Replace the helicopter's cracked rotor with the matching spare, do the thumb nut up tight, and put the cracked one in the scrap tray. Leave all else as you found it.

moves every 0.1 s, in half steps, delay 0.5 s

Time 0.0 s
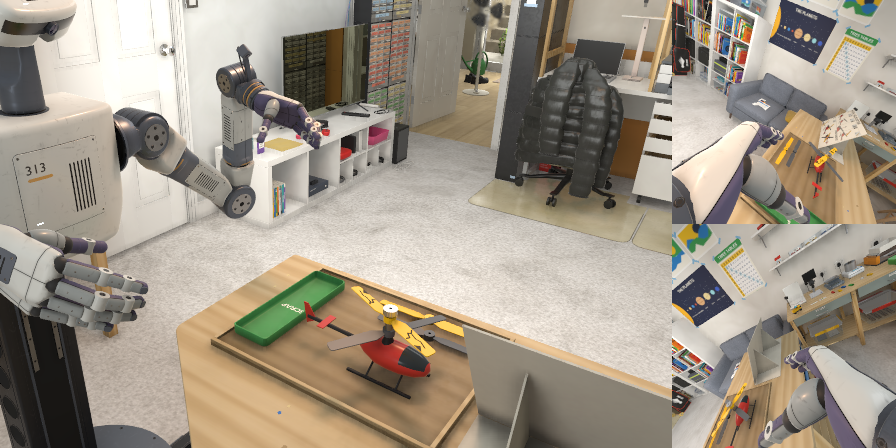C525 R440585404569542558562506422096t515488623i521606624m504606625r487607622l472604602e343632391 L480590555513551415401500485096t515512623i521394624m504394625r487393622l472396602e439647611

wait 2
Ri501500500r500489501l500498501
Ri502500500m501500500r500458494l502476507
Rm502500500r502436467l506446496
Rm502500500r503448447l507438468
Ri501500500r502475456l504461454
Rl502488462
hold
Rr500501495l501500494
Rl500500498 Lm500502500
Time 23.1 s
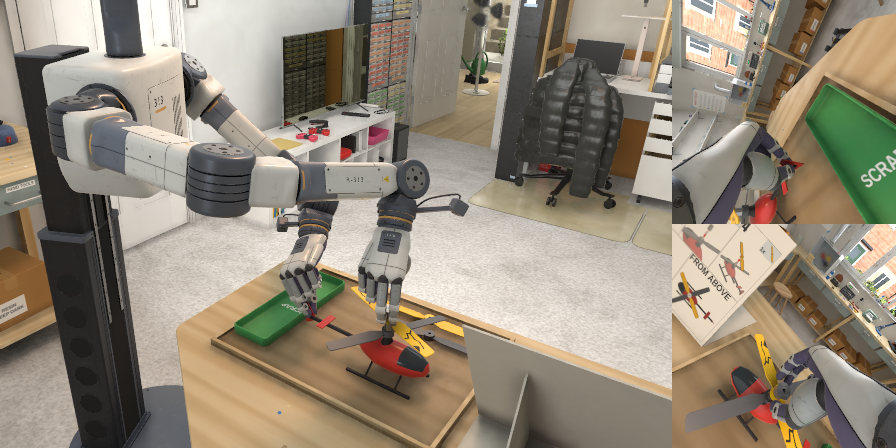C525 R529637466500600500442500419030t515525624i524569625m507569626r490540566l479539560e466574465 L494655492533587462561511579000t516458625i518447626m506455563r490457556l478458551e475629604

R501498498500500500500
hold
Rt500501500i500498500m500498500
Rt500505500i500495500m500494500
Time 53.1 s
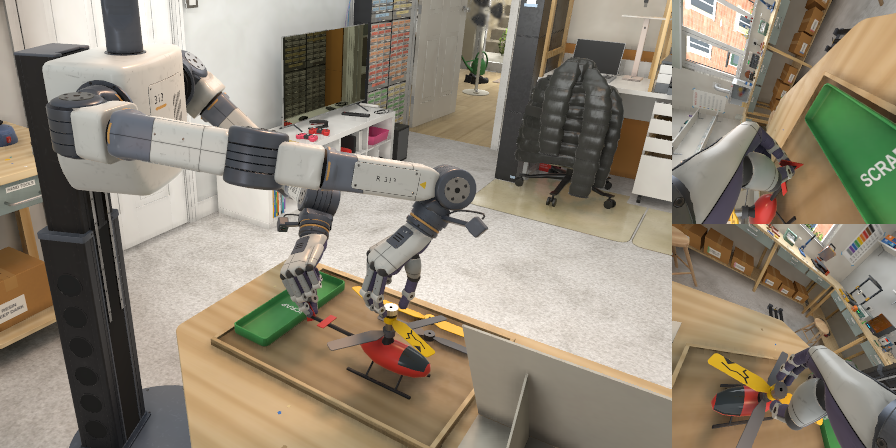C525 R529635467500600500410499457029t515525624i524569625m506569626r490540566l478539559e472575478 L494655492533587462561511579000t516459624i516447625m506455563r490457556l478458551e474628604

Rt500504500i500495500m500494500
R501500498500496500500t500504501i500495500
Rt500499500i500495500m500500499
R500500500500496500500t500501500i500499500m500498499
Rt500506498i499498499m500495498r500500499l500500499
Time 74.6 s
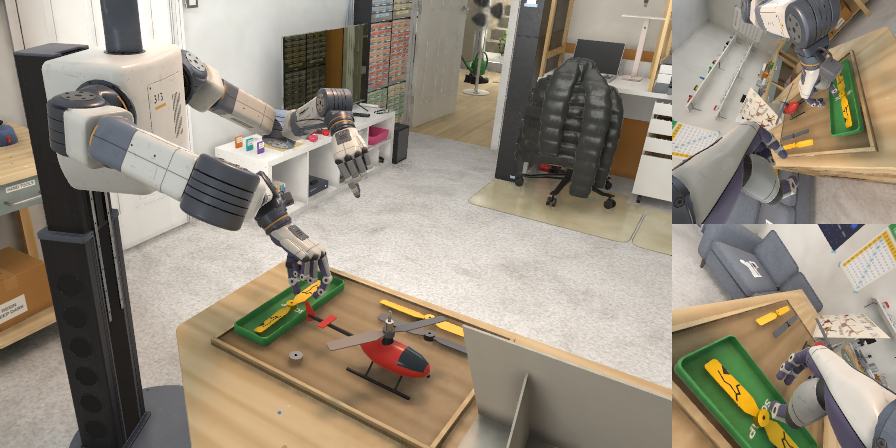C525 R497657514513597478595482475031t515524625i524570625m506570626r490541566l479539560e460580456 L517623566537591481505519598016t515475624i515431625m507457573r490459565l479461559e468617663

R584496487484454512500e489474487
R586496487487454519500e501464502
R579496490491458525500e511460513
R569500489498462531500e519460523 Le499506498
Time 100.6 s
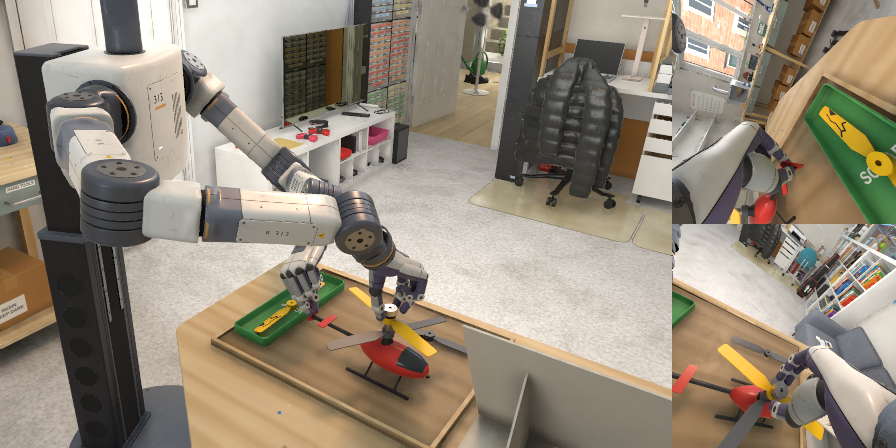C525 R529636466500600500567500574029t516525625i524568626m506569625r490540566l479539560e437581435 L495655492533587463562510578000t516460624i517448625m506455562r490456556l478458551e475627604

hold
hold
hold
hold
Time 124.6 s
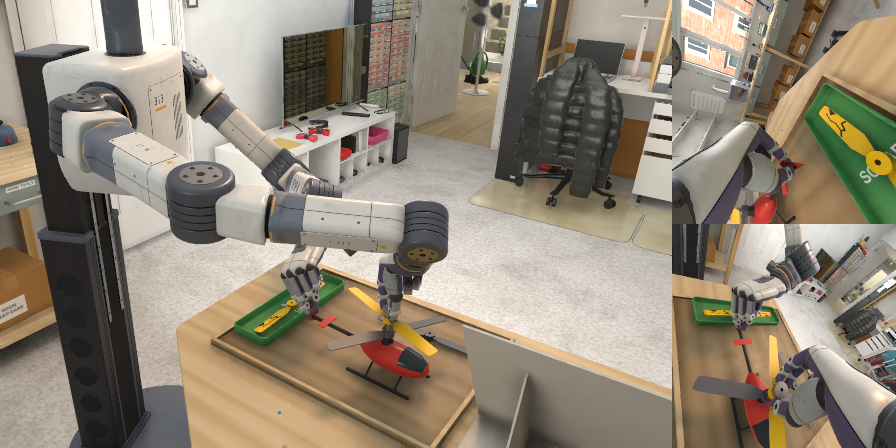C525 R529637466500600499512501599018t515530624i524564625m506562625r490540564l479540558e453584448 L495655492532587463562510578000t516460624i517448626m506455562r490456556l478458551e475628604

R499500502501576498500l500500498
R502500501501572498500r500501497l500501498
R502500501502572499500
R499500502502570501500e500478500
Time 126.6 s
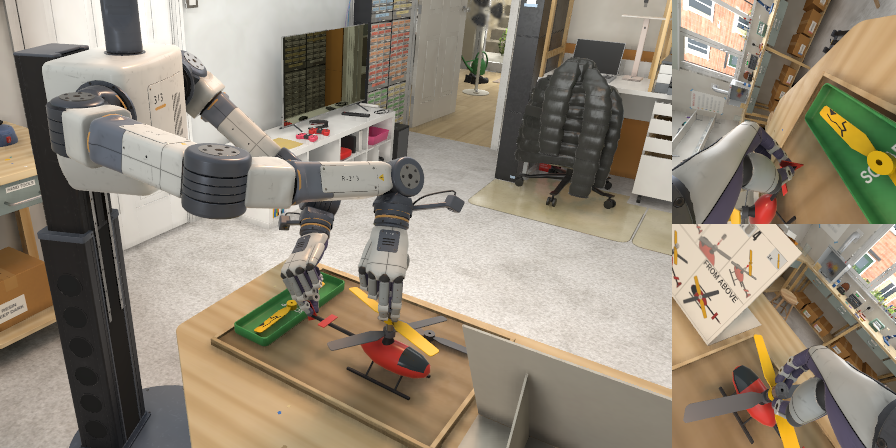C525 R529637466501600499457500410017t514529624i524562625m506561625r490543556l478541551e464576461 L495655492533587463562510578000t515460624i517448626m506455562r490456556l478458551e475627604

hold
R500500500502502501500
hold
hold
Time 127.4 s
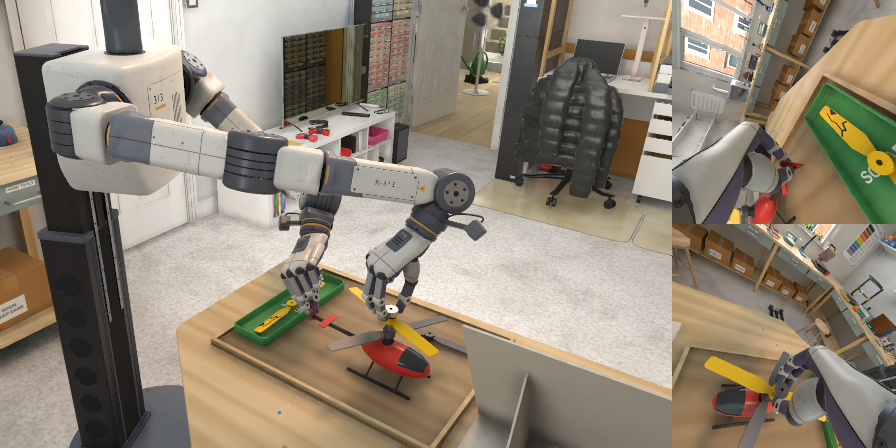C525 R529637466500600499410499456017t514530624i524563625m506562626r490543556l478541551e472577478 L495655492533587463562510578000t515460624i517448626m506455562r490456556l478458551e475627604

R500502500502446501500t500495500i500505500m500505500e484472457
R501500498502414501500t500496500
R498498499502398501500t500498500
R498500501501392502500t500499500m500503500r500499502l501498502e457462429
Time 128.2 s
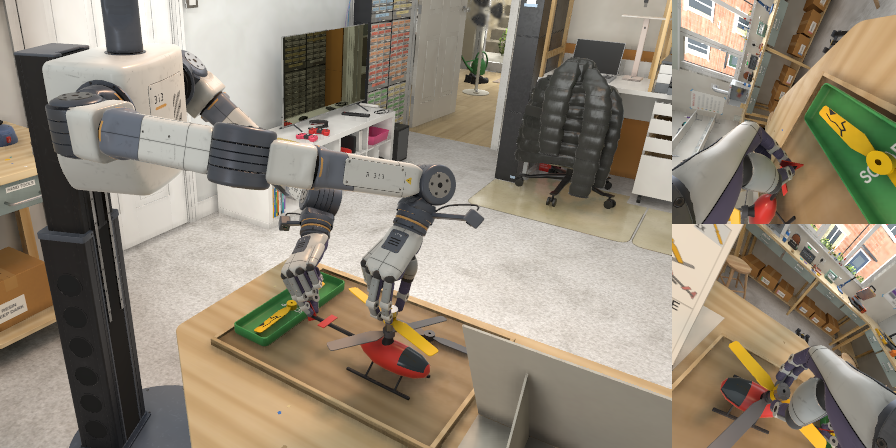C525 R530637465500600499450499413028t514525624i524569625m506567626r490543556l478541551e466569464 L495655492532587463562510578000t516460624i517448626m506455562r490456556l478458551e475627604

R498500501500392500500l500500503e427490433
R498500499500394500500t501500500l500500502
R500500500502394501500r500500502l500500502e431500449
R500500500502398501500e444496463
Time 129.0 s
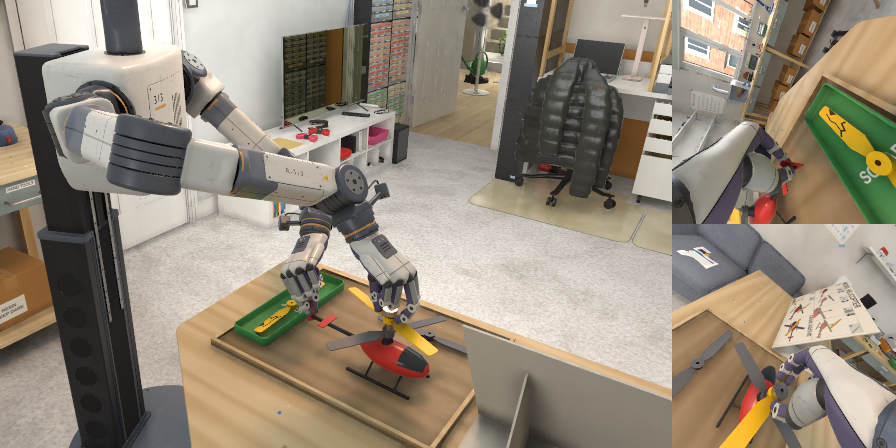C525 R529637466500600499594500465029t515525624i524569625m506569625r490541563l478539559e439562437 L495655492532587463562510578000t516460624i517448626m506455562r490456556l478458551e475628604

R502500499500440500500e492540492
R501500498500440500500r500499501e494560492
R499500498500438500500e502562499 Le500500500
R500500500500432500500e518564511
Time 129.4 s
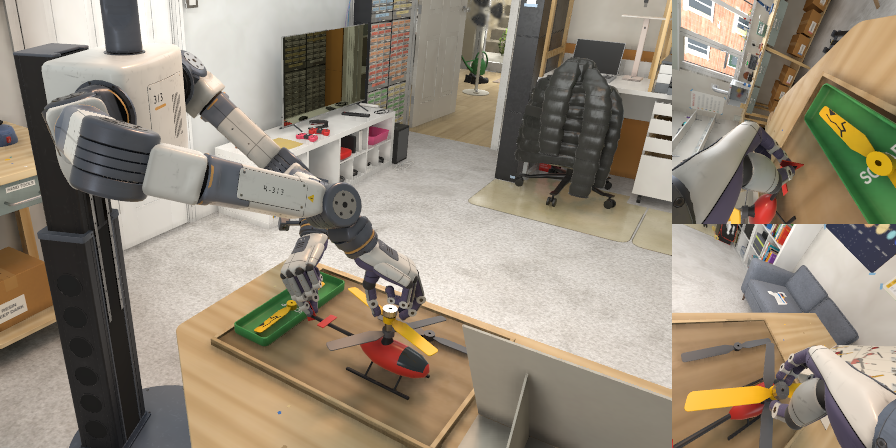C525 R529637466500600500599500512029t515525624i524569625m506569625r490541565l478539559e433561433 L495655492533587463562510578000t516460624i517448626m506455562r490456556l478458551e475627604

R502500501500420500500
R500502500500408500500
R502500501500400500500
R502502501500398500500
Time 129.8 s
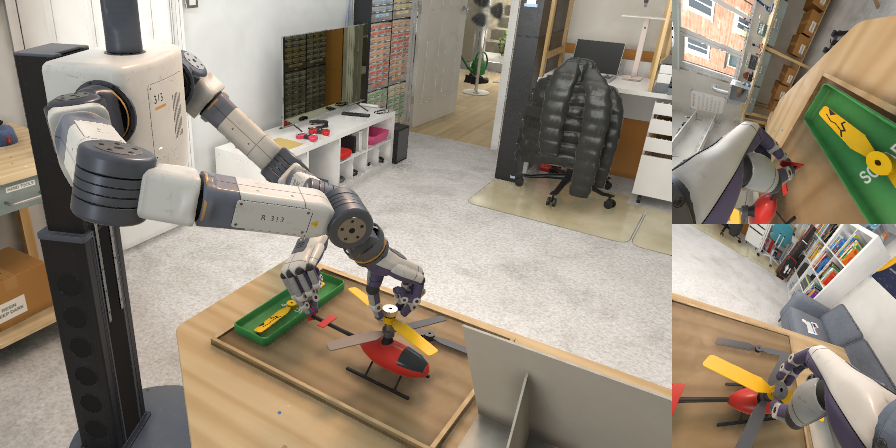C525 R529637465500600499581500559029t515525624i524569625m506569625r490540566l478539559e433572432 L494655492533587463562510578000t516460624i517448626m506455562r490456556l478458551e475627604

R502500501500404500500
R499500502499414502500
R499498502498436501500
R500498500496468499500
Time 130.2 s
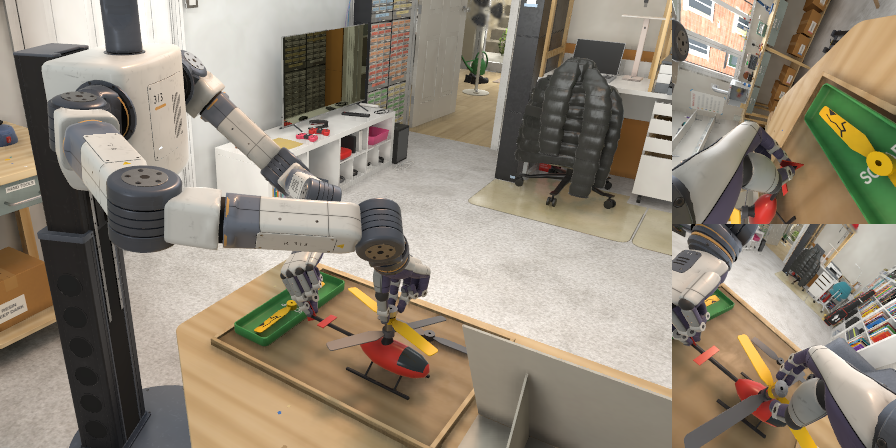C525 R529637465500600500533500594029t515525624i524569625m506569625r490540566l478539559e444581440 L494655492533587463562510578000t516460624i517448626m506455562r490456556l478458551e475627604

hold
hold
hold
hold
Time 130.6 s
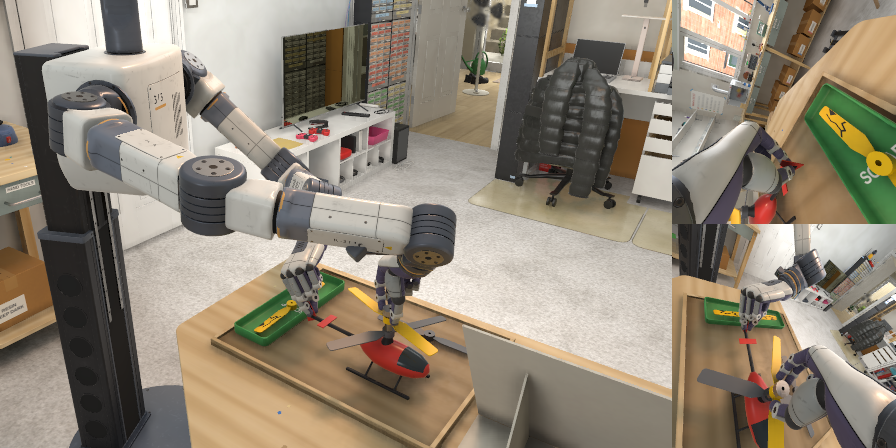C525 R529637466500600501473499596029t515525624i524569625m506569625r490540566l478539559e462582459 L495655492532587463562510578000t516459624i517448626m506455562r490456556l478458551e475627604

R501498502499502502500t500505500i499495500m500496500
R500498500500504500500
R500500500500504500500m500496500
Rt500504500i501500500m500496500
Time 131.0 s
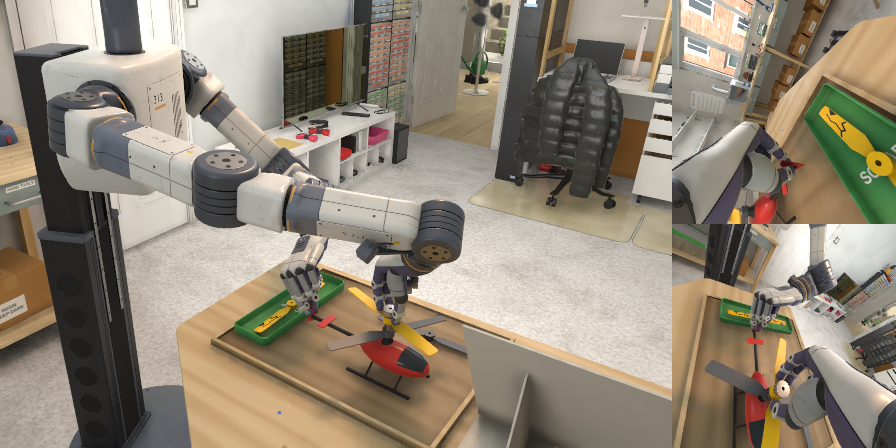C525 R529637465500600500469500595029t515525624i524569625m506569625r490540566l478539559e463581460 L494655492533587463562510578000t516460624i517448626m506455562r490456556l478458551e475627604

R500500500500504500500t500501500i500501500m500496500
Ri500499500m500501500e492492490
R498502499500504500500t500505498i499496499m500499499r500500499
R498500499500510500500t501509498i499494499m500497499r500500497l501500497
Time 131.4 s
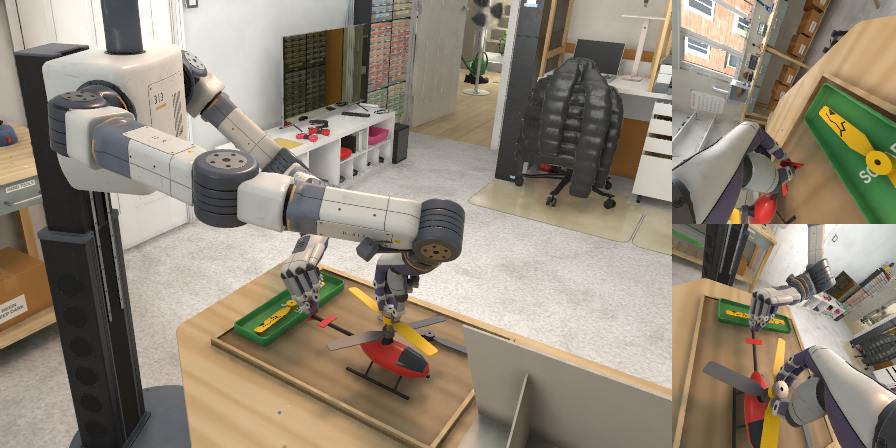C525 R529637466500600500471500596021t515529624i524565625m506565625r490540566l478539559e463581460 L495655492533587463562510578000t516460624i517448626m506455562r490456556l478458551e475627604

R500500500500540500500t501507498i500496499m500497499
R500500500500572500500m500497499r500500497
R498500499501594498500t501508498i499496499r500500497l501501497
R498500499501606498500t502510498m500497499e399490412
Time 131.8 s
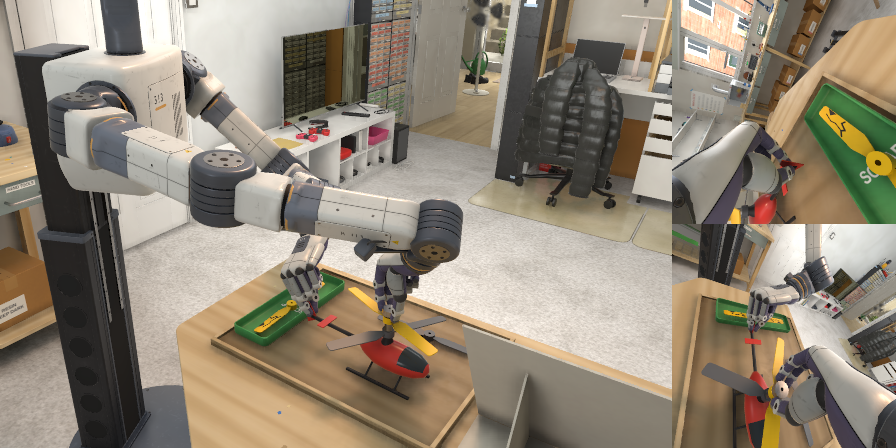C525 R529637466500600500474500597020t515530624i524565625m506564625r490540566l478539559e462580458 L495655492532587463562510578000t516459624i517448626m506455562r490456556l478458551e475628604

R498500499501604498500i499495499m500496499r500500497
R499500502501590498500t503512497i499494498r500501497l500500498e435470454
R501500502501580498500m500495498l500500498
R501500502501576498500r500501497l500500498
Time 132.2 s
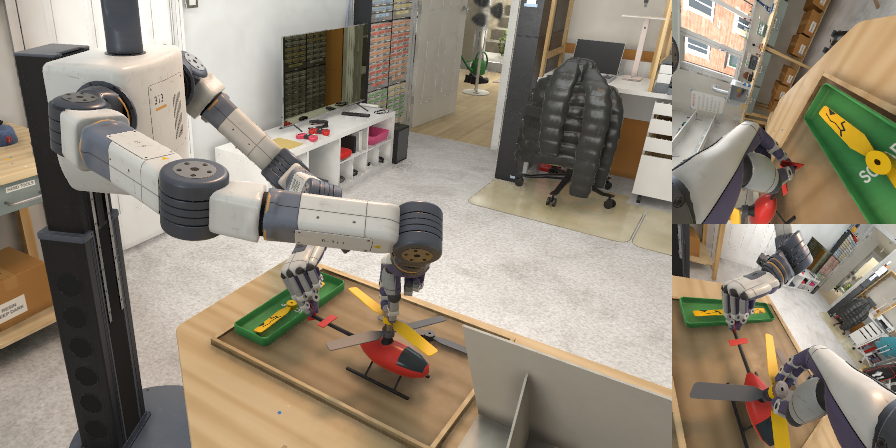C525 R529637466499600499530501596018t514530624i524564625m506563625r490540562l479540555e448581443 L495655492532587463562510578000t516460624i517448626m506455562r490456556l478458551e475628604

R499500502501570498500m500496498l500501498
R499500502501566498500e491468496
R502500501500566500500r500501499e503462503
R501500502500568500500
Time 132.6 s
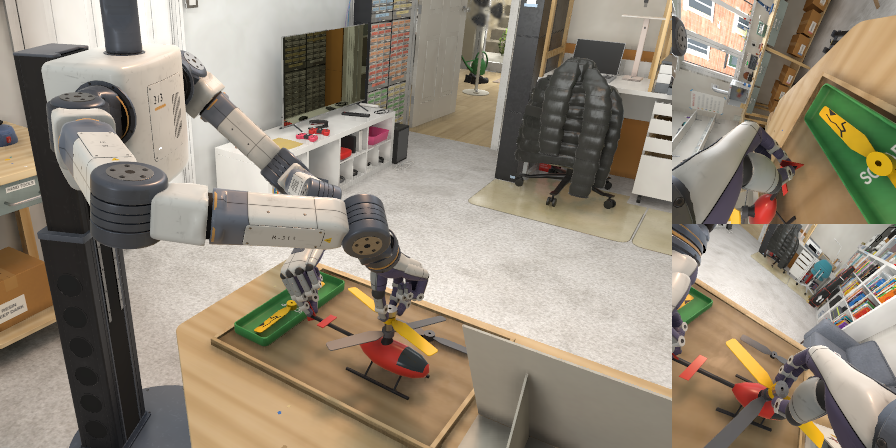C525 R529637466500600499582501557018t515531624i524564625m506563625r490540559l479540553e434575432 L494655492532587463562510578000t516460624i517448626m506455562r490456556l478458551e475628604

R502500501500572500500
R502500501500574500500r500501499l500501499
R502500501500588500500
R502500501498604499500e564496541
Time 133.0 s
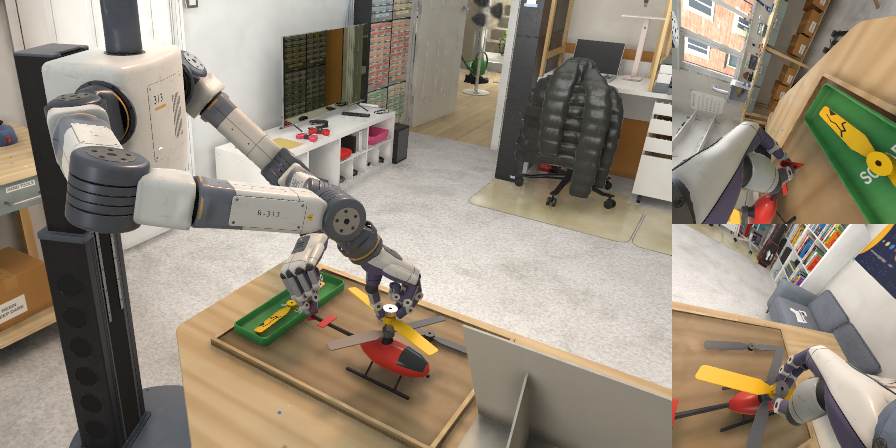C525 R529637466500600499599500510018t515531624i524564625m506563624r490541557l478541551e431569431 L494655492533587463562510578000t516460624i517448626m506455562r490456556l478458551e475627604

R504500499498614499500
R504500499498618499500e584502567
R502500499499618502500
R502500499499614502500
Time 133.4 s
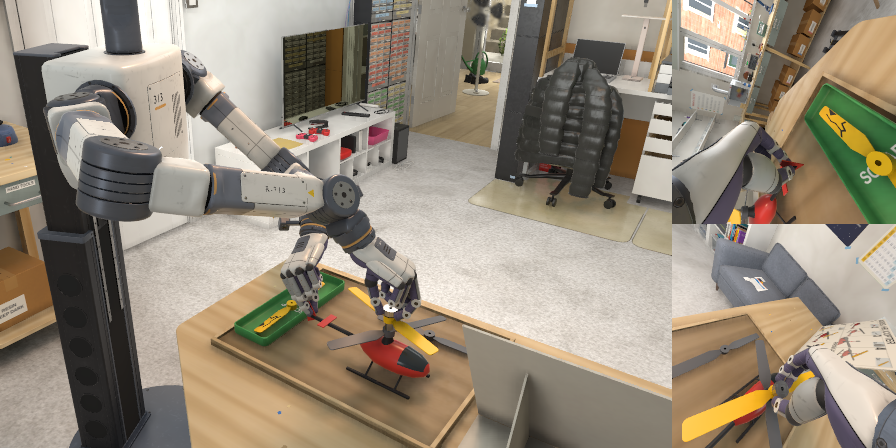C525 R529637466500600500592500461018t515531624i524564625m506563624r490542556l478542551e436568434 L494655492533587463562510578000t516460624i517448626m506455562r490456556l478458551e475627604

R502500501498578501500
R500500500498534501500
R498500499499508502500t505512497i499495499r499501500
hold
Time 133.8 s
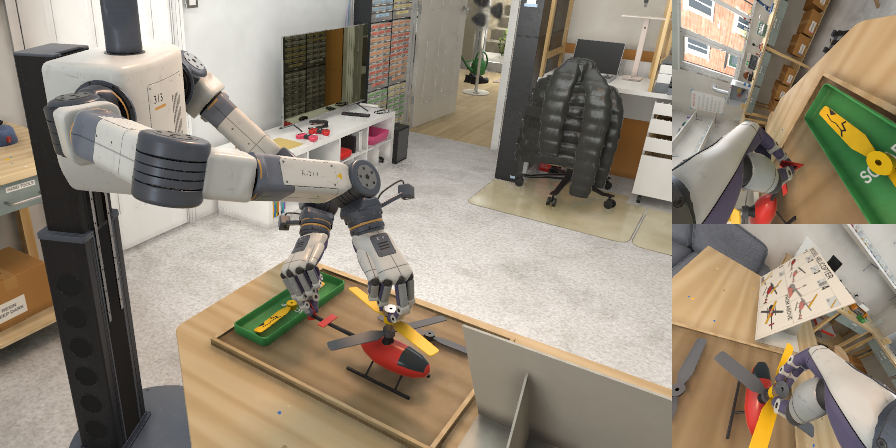C525 R529637466501600500521500402018t514530624i524564625m506563624r490542556l478542550e452569447 L495655492533587463562510578000t516459624i517448626m506455562r490456556l478458551e475627604

Rt506513496i499494499m500494498
R500500500499502502500t506521492i499490497m499491496l501500501
Rt506522492m499490496
R502500499500504500500t504516495i499493498m500493498
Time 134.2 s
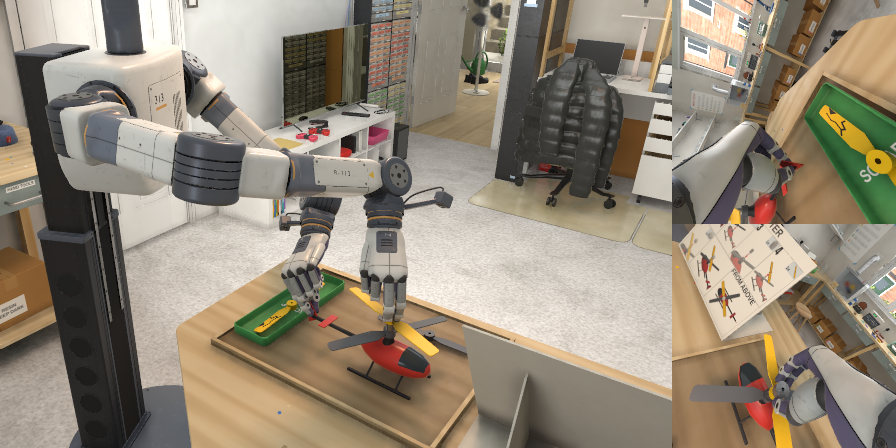C525 R529637466501600499497499400018t513531624i524564625m506563625r490542556l478542550e458571453 L495655492533587463562510578000t516459624i517448626m506455562r490456556l478458551e475627604

Rm500493497
R501500498500506500500t503518494i498491497m500492497
R500500500500510500500t503521493i498490497m500490496
R500500500500518500500t504523491i498489496m500489495e512496516
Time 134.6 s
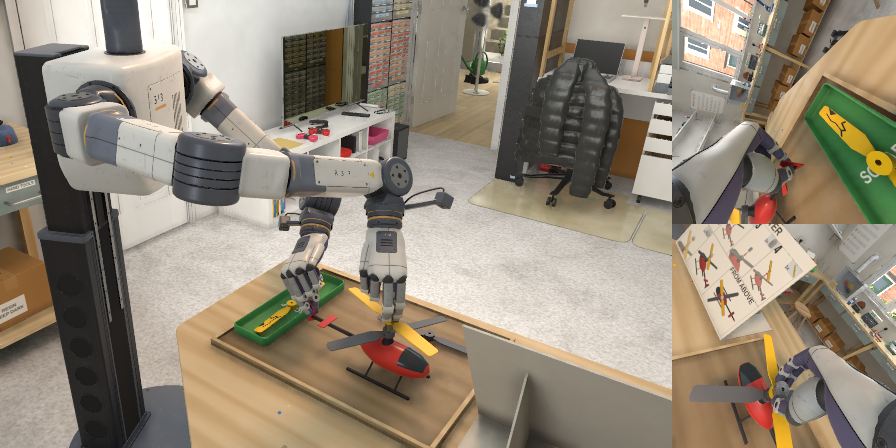C525 R529637466500600499496499400016t516532624i524563625m506563624r489543556l478542551e459571454 L495655492533587463562510578000t516459624i517448626m506455562r490456556l478458551e475628604

R500500500500526500500t504521492i498490497m500490496
R500498500500530500500t505522492
R500500500500530500500t505523491m499489495
R502500499500530500500i498489496
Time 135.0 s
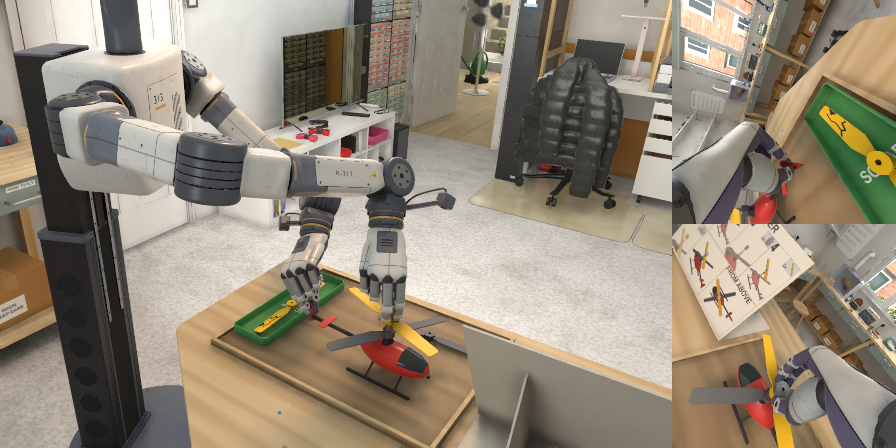C525 R529637466500600499490499401016t515532624i524563625m506563625r489543556l478542551e459572455 L495655492533587463562510578000t516460624i517448626m506455562r490456556l478458551e475628604

R500498500500532500500
R500500500500532500500
R500500500500530500500
R500498500500520500500 Lt501489496
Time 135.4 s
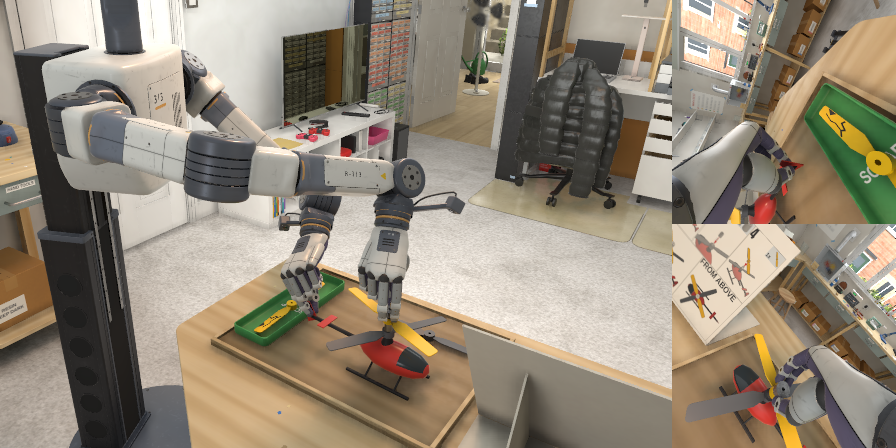C525 R529637466500600499471499404016t514532624i524563625m506563625r489543556l478542551e462572459 L495655492532587463562510578000t516460624i517448626m506455562r490456556l478458551e475627604

Rt508522492i498490497m500487495
R500500500500502500500
hold
hold
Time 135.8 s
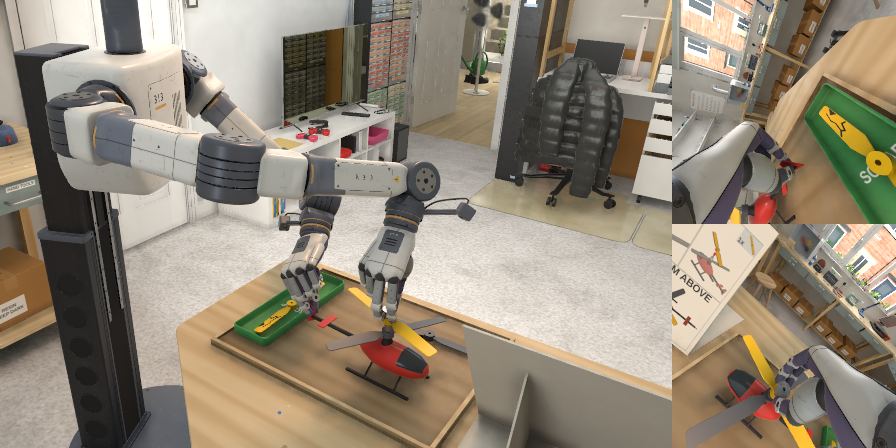C525 R529637466500600499448499415016t513532623i524562625m505564625r489543556l478542551e465575463 L495655492533587463562510578000t516460624i517448626m506455562r490456556l478458551e475627604

R500500500500510500500
R500500500500522500500
R499500502502530501500t509522491
R499500502500530500500
R499500502500520500500
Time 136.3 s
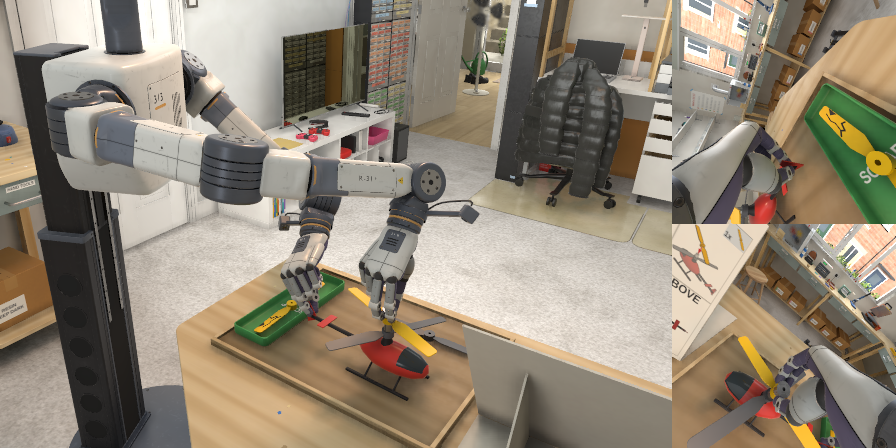C525 R529637466500600499447499415016t513532623i524562625m506564625r489543556l478542551e466575464 L495655492533587463562510578000t516460624i517448626m506455562r490456556l478458551e475627604

hold
hold
R500500500500512500500
R500498500500522500500
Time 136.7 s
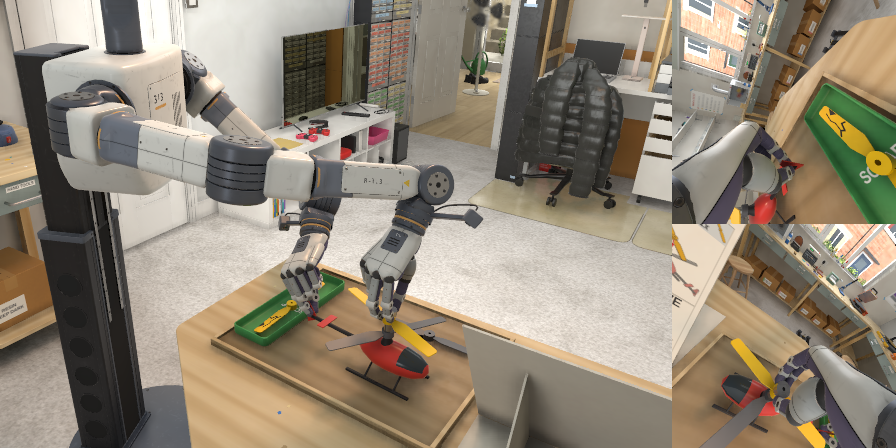C525 R529637466499600499432499427016t514532623i524562625m506564625r489543556l478542551e468577468 L495655492532587463562510578000t516460624i517448626m506455562r490456556l478458551e475627604

R499500502500516500500
Rt503521493i498492497m499485493
hold
Rt496518494i499494498m500485494
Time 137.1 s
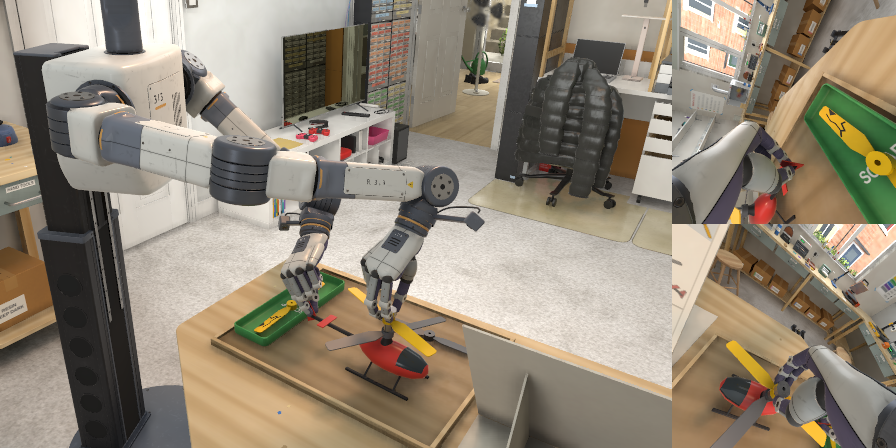C525 R529637466499600499427499431016t516533623i524561625m506565625r489543556l478542551e469577470 L494655492532587463562510578000t516460624i517448626m506455562r490456556l478458551e475627604

Rt496513496i499495499m500489496
Rt497497501i500502501m500502501
R499500502500498500500t500490502i501503500m500512504
Rt499486503i501507501m500514504r500500501
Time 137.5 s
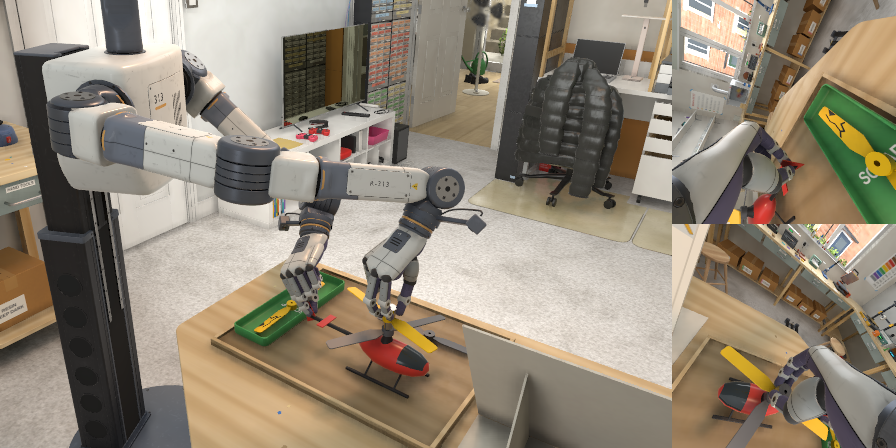C525 R529637466499600499423499437009t524537623i523558624m505563624r489543556l478542551e469578471 L494655492532587463562510578000t517460624i517448626m506455562r490456556l478458551e475627604

R500502500500496500500t497481503i501512501m500515502r500499502l500499501
R500502500500496500500t493479502i500512501r500500503l500500503
R500502500500496500500t490480502i500509501m501506501r500498505l500499504
Rt489482501i500505501r500500504l500499503
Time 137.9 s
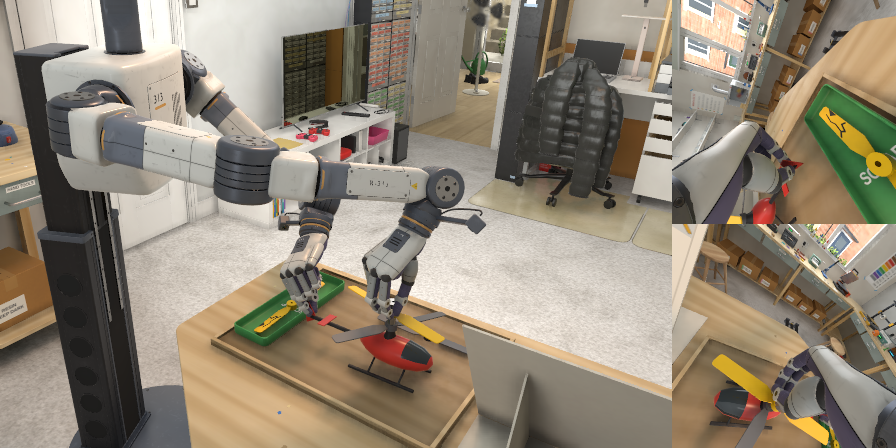C525 R529637466499600499423499437000t524542621i522557624m505558623r489543556l478542551e469578471 L494655492532587463562510578000t516460624i517448626m506455562r490456556l478458551e475627604

Rt489486501i501503501r500498506l501497504
Rt489489500r500498504l501498503
Rt490493500i500501500r500499503l501499503
Rt491497500m500501500r500500502
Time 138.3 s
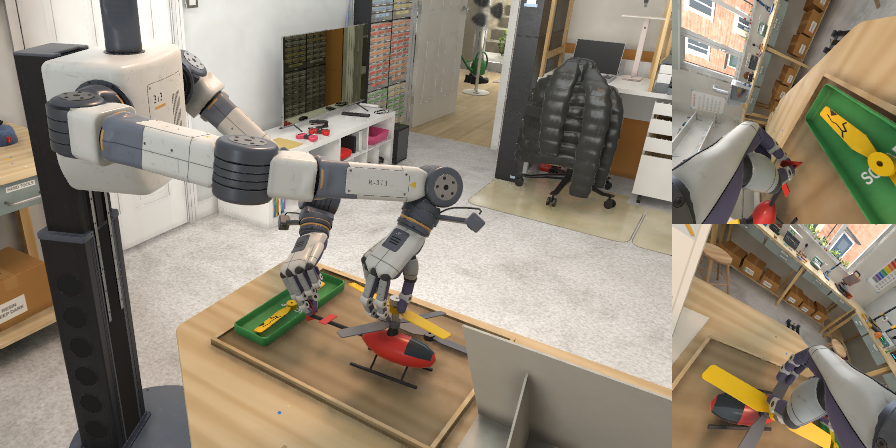C525 R529637466500600499424499435032t521524623i523570625m505572625r490542560l478541554e469577470 L494654492533587463562510578000t516459624i517447626m506455562r490456556l478458551e475627604

R497510497t492500500l500500502
R494510490t493503500e496498493
R491510485t494504500e496490491
R491510485t494505500
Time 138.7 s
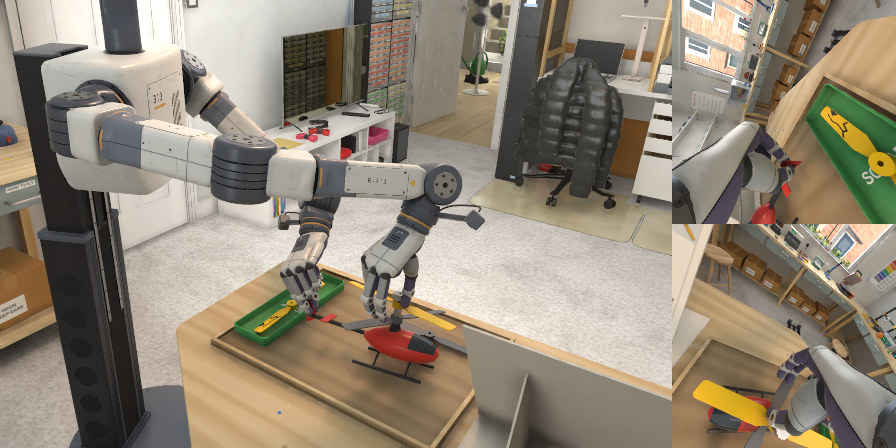C525 R529636466501600499424500435046t515512624i524573626m506573626r490540565l479539558e469577470 L494654492533587462562511578000t516460624i517447626m506455562r490456556l478458551e475627604

R491508485t494505500 Lt499489496
R491504485t495505500e496492491
R491500485t495504499
R493494488
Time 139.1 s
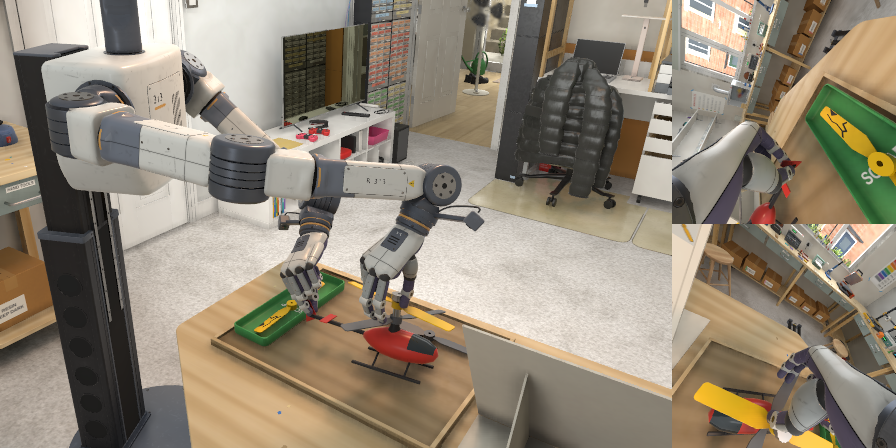C525 R528636464501600499424500435044t514514625i523573626m506574626r490540566l478539560e468575468 L494654492533587463562510578000t516459624i517447626m506455562r490456556l478458551e475627604

R496478493t496502499e494482490
R500462500t498501500e498468499
R507458512e503464511
R511462521t503499500e509464521
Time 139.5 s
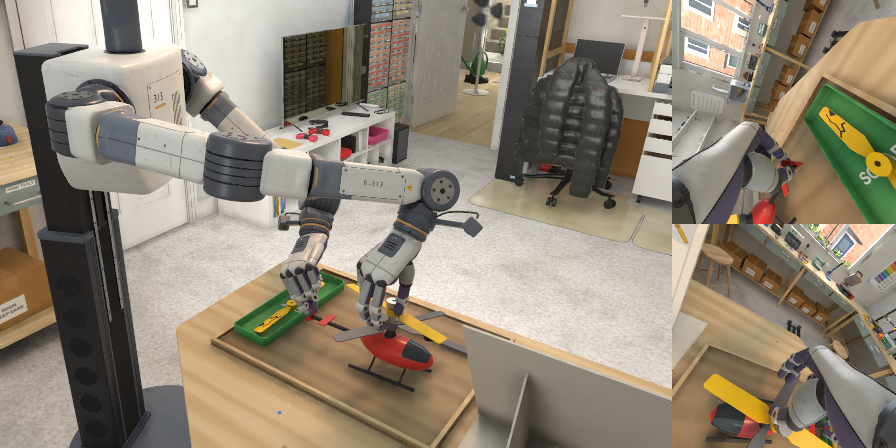C525 R527636460500600499424499435039t513520625i523573626m506574626r490540566l478539560e467574465 L494655492532587463562510578000t516459624i517447626m506455562r490456556l478458551e474627604

R509470519t505499500e506472518
R505480512e505480514
R502490507
hold
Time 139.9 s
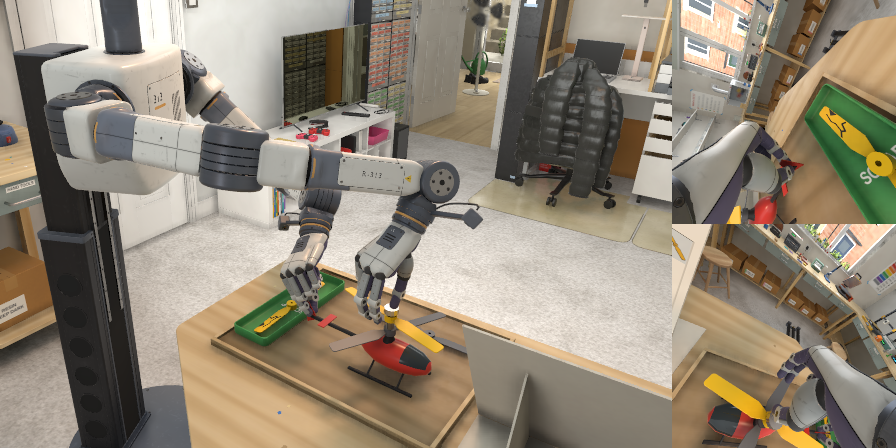C525 R527629461500600499425499434037t510521624i523573626m506574626r490540566l478539560e467569465 L494655492533587463562510578000t516459624i517447626m506455562r490456556l478458551e475628604

hold
hold
hold
hold
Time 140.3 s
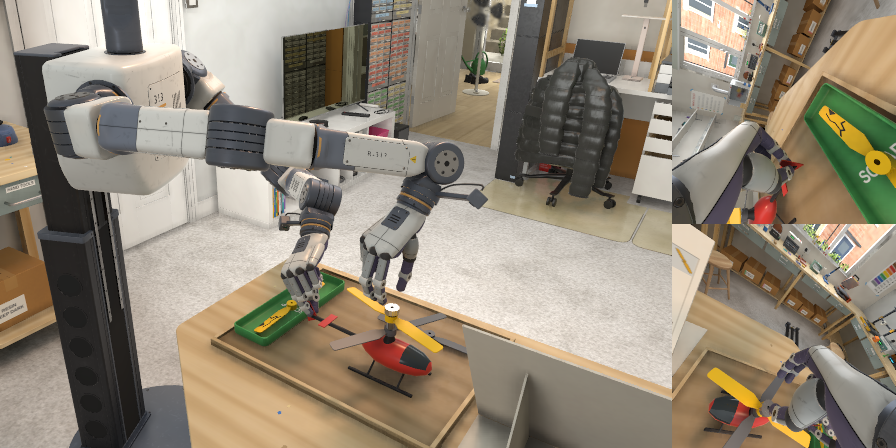C525 R528625463500600499425499434038t515521624i523573626m506574626r490540566l478539560e468564469 L495655492533587463562510578000t515459624i517447626m506455562r490456556l478458551e475628604

hold
R498502499
hold
R499500498
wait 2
R496484499501496498500t500494500i500506500m500505500e494478492 Lt500492497i501509497
R490470497499488496500m500506500e485460479 Lt500497499i500503499
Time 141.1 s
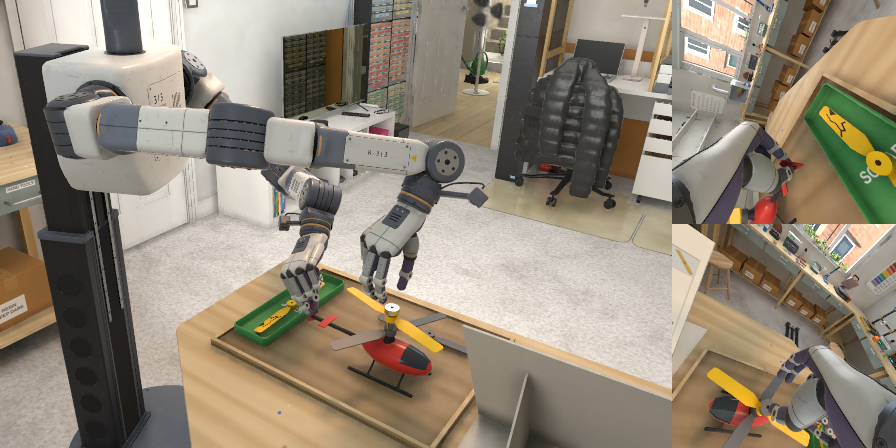C525 R528625463500600499425499434038t515520624i523573626m506574626r490540566l478539560e468564468 L495655492533587463562510578000t515459624i517447626m506455562r490456556l478458551e475628604

R476466490494476492500e465452454 Lt500501500i500499500
R458470481490466489500e442450429 Lt500503500i500497500
R443472475489456487500 Lt500505500i500495500
R435476473487452486500 L498496499t500518500i499482499m500501505r500502503l501502502
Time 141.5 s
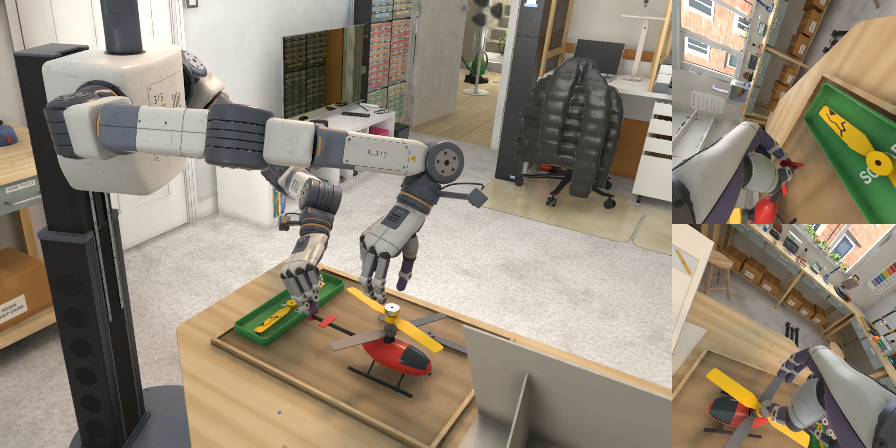C525 R528625463500600499425499434038t515520624i523573626m506574626r490540566l478539560e467562468 L495655492532587463562510578000t515459624i517447626m506455562r490456556l478458551e475627604

R431482472483450487500 L494484507t500519500i499480499m500501504r500501503l500501503
R431486472482450489500 L490472514t500515500i499485499m500501508r500501505l501502506
R430490474480452489500 L491462527500498500500i499494500m500500506r500501503l500501503
R432492474480454489500 L496456538499492502500m500500506r500503504l500500502
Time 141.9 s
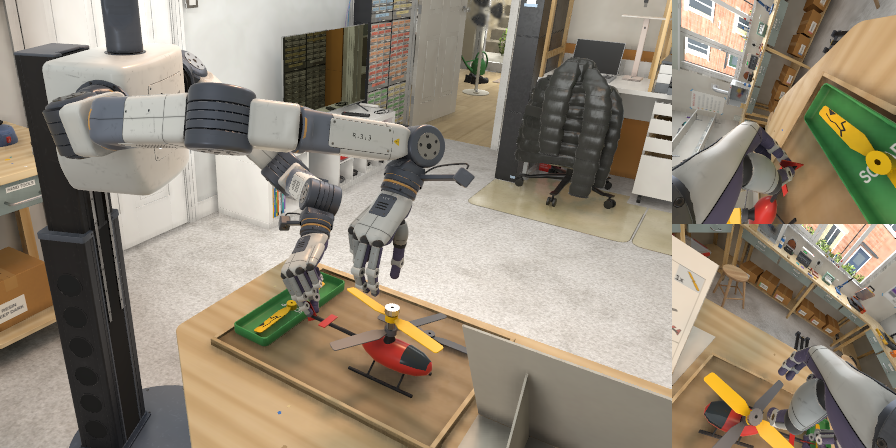C525 R522618460507600494440500420049t515515624i523579626m506580626r490540566l478539560e456552454 L495655492532587463562510578000t515462624i517445626m506455562r490456556l478458551e475627604

R434496475479456492500 L509454562499486504500m500500504r500502504l501501503
R442500477479460494500e414532451 L520454582499480504500r500501505
R453504482483468495500e426544460 L530456592499476504500
R464510487486476496500e440546470 L533460594498476506500l500500502
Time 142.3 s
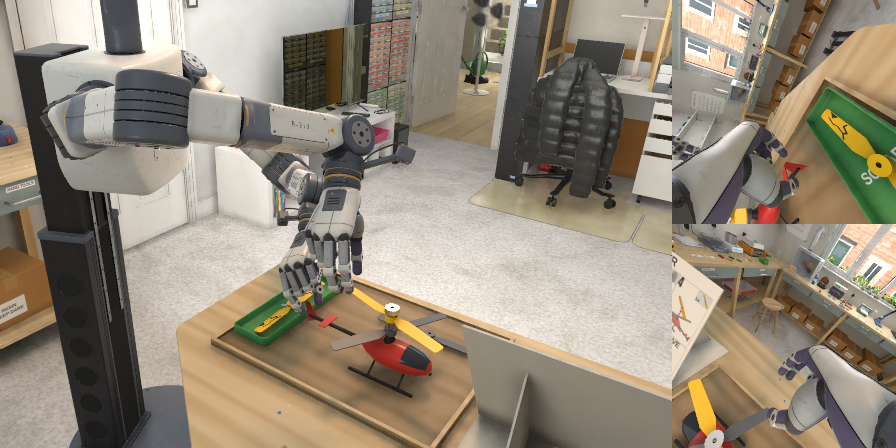C525 R506614452522596486477491403050t515515624i523579626m506580626r490540566l478539560e436548438 L493649495533587463561511578024t515480624i515426625m506456570r490458561l478460556e476627607

R479512492489482495500e459536481 L533462594498478506500
R489512495492488498500e476522490 L533462594498478506500
Re491510496 L535464596498476506500
L535466596498476506500
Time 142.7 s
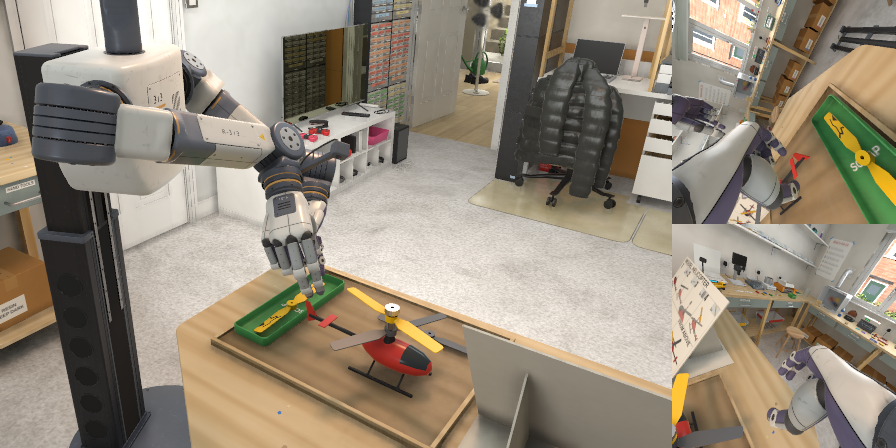C525 R493613447532593480505477403050t515515624i523579626m506580626r490540566l478539560e418554428 L497639512536587467549513586025t515481624i515425625m506456574r490460566l479461559e477626621

L535468594498478506500
R500500500 L535470594501478504500
L535472588501478504500
L531478578499480504500
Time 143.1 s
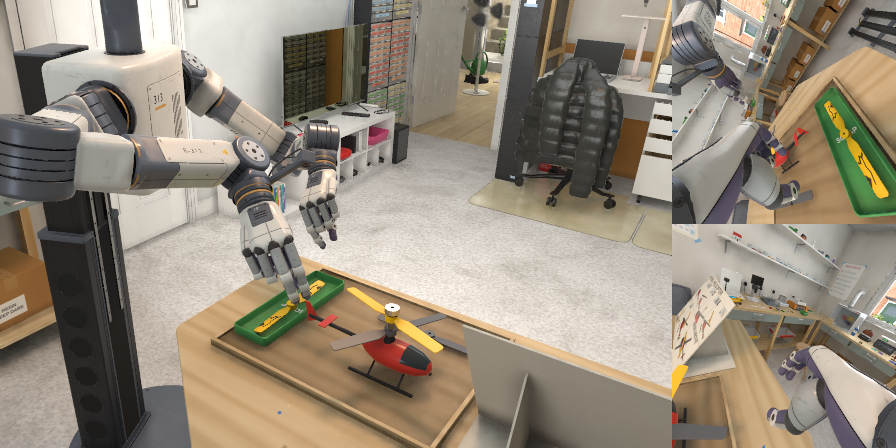C525 R490615446536591478514472405050t515515624i523579626m506580626r490540566l478539560e411559425 L503632530537588471535516592025t515481624i515425625m506456574r490460566l478461560e475624639

L525486564499484504500
L519492553499488502500
L515500537499492502500
L509506521501494502500
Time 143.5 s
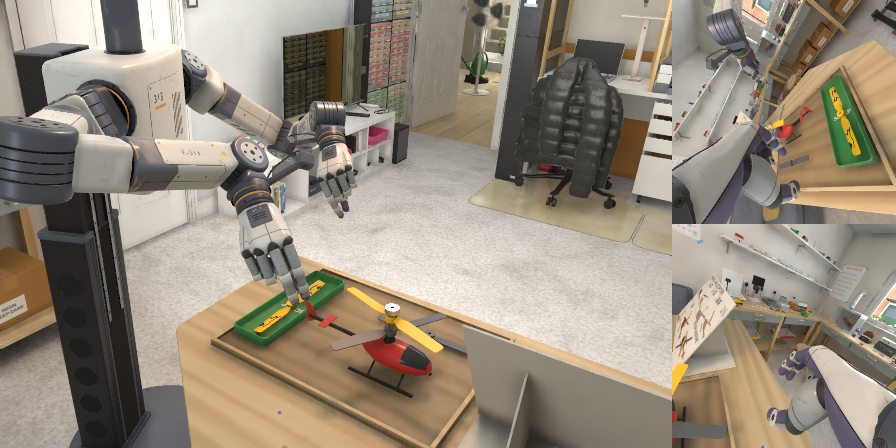C525 R490615446536591478514472405050t515515624i523579626m506580626r490540566l478539560e411559425 L512624553538590478516518597025t515481624i515425625m506456574r490460566l478461560e472619654

L506504510
hold
hold
hold
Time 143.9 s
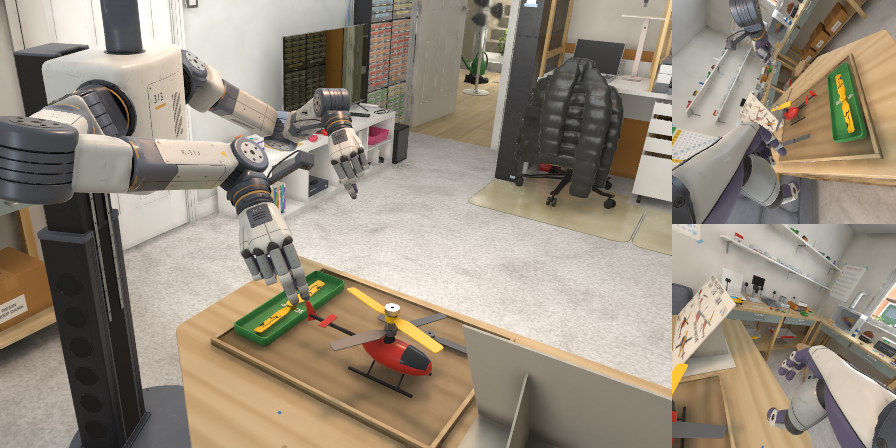C525 R490615446536591478514472405050t515515624i523579626m506580626r490540566l478539560e411559425 L517622565539590480506519598025t515481624i515425625m506456574r490460566l478461560e468617663

hold
hold
hold
hold
